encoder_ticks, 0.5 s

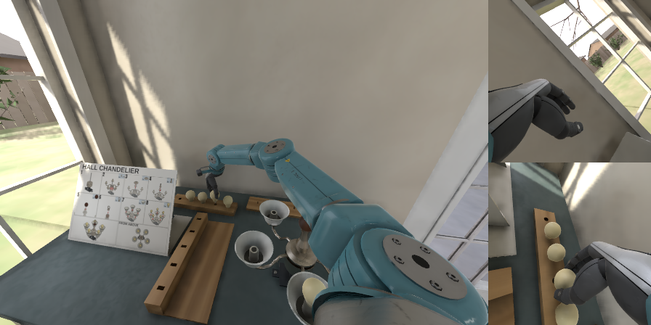R joints 109 49 -120 49 99 -54 27, 640 -504 87, -21 9 -97, 88 -41 -23, 37, tips 15 16 124, 21 68 125, 4 68 125. L joints 154 43 -61 39 69 -88 -7, 534 472 699, 57 0 -82, -82 0 -57, 30, tips 16 -24 124, 21 -69 125, 4 -69 125. Torso joints 214. Base. Head -54 25. Camera 162 -75 540, 53 -74 -42, -81 -58 0
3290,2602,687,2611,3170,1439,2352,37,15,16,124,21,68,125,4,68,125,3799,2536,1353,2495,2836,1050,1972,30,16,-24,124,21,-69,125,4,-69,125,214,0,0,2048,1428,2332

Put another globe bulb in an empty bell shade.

3390,2670,725,2701,3229,1358,2067,22,16,31,122,20,60,123,4,63,123,3799,2535,1353,2493,2836,1051,1970,30,16,-25,124,21,-69,125,4,-69,125,214,0,0,2048,1429,2332
